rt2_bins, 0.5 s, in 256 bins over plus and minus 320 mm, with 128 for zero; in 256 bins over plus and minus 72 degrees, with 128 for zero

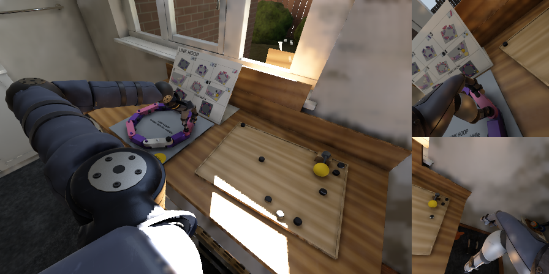R 500 -97 1061, 0 0 -100, 100 0 0, 96, tips 15 -12 123, 21 106 124, 4 106 125, -13 107 122, -28 104 102. L 376 612 803, 0 0 -100, -93 -36 0, 31, tips 15 -24 125, 24 -70 126, 6 -70 125, -10 -40 66, -21 -39 60. Head 56 43. Camera 96 68 1288, 41 60 -68, 83 -56 0

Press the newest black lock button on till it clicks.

0 128 128 128 128 128 128 0 128 128 128 128 128 128 128 128 128 128 128 128 128 128 128 128 128 125 128 128 128 171 128 128 128 128 128 128 128 128 128 128 128 128 128 128 128 128 128
